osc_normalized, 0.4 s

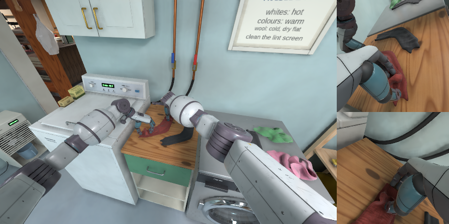R 950 127 874, 0 0 -100, 100 -5 0, 48, tips 21 23 153, 30 92 154, 6 92 154. L 760 261 876, 0 0 -100, -46 89 0, 46, tips 22 -24 153, 30 -91 155, 6 -91 155. Base. Head 9 37. Camera 161 13 1520, 79 12 -61, 15 -99 0

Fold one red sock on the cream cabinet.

[0.013, -0.007, 0.001, 0.000, 0.000, 0.000, 0.21, 0.000, 0.000, 0.000, 0.000, 0.000, 0.000, 0.000, 0.000, 0.000, -0.008, 0.012, 0.005, 0.000, 0.000, 0.000, 0.22, 0.000, 0.000, 0.000, 0.000, 0.000, 0.000, 0.000, 0.000, 0.000, 0.000, 0.000, 0.000, 0.000, 0.000]
